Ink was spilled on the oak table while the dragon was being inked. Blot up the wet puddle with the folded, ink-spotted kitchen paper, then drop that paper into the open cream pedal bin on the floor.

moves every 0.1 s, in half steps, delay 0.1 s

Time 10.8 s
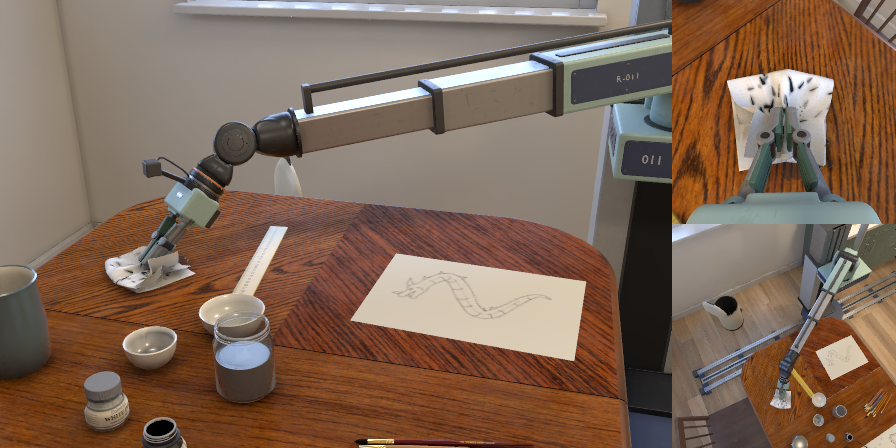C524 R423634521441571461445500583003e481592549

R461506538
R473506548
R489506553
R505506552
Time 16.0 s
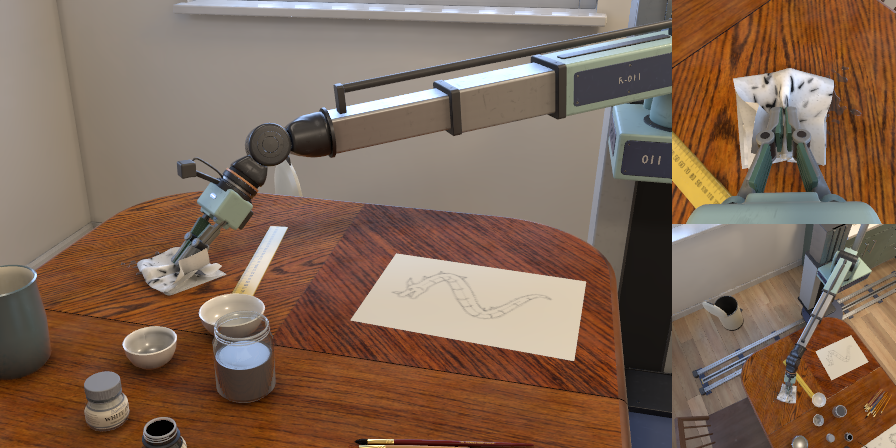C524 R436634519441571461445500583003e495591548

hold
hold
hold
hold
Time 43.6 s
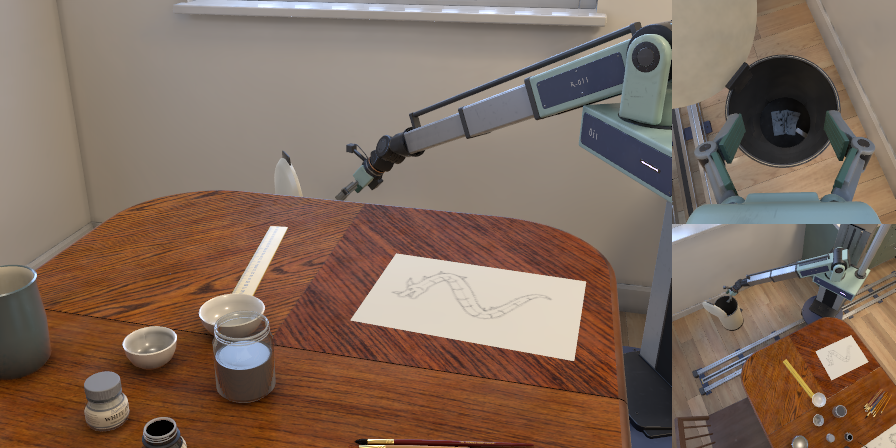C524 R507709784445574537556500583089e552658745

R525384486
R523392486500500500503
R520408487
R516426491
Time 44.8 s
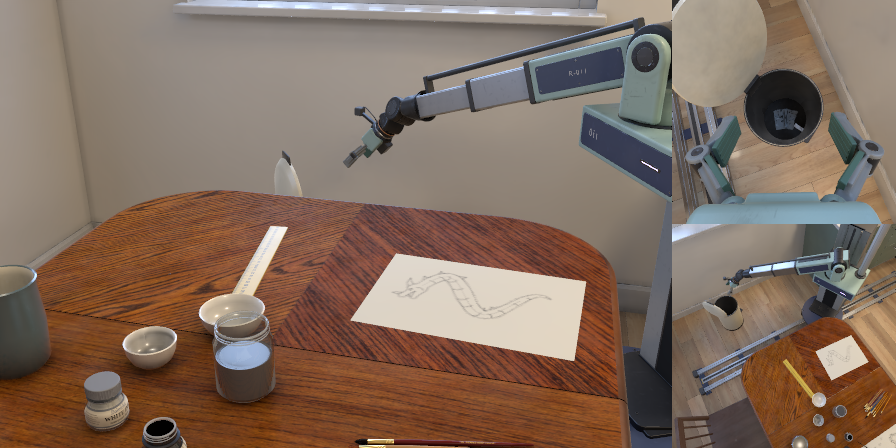C524 R513682780445574537556500583096e559631740

hold
hold
hold
hold
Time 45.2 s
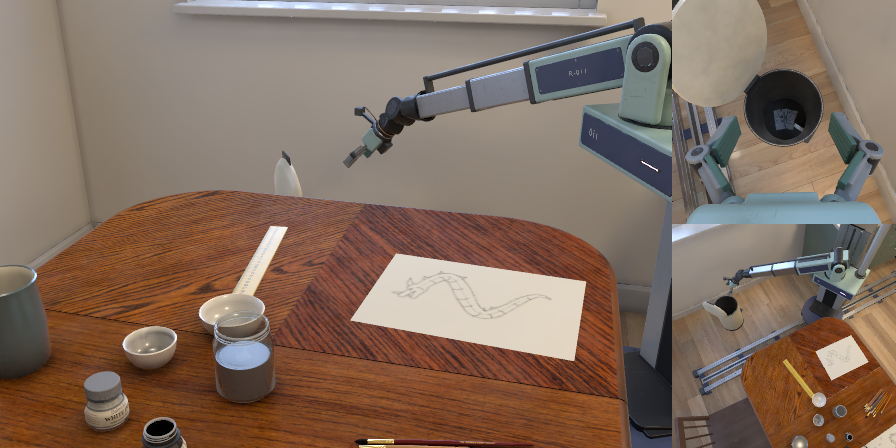C524 R513682780445574537556500583096e559631740

hold
hold
hold
hold
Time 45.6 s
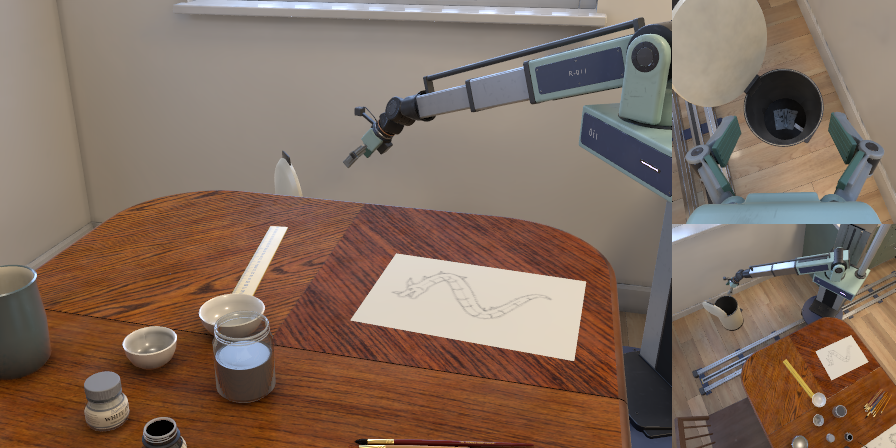C524 R513682780445574537556500583096e559631740

hold
hold
hold
hold
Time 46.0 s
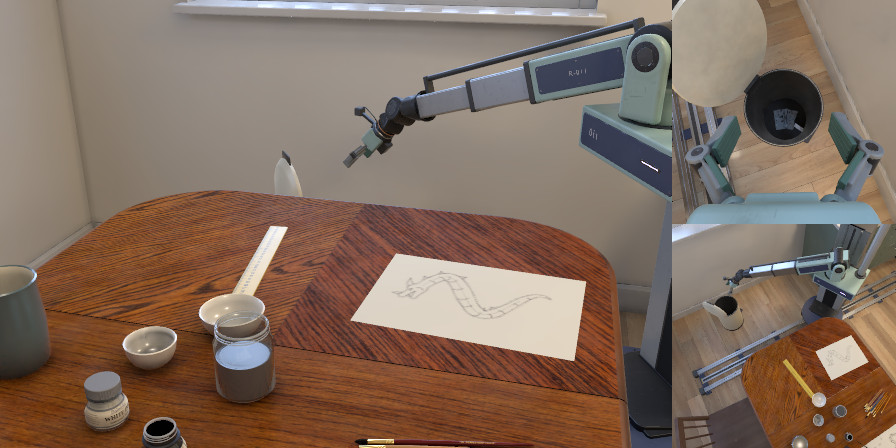C524 R513682780445574537556500583096e559631740

done
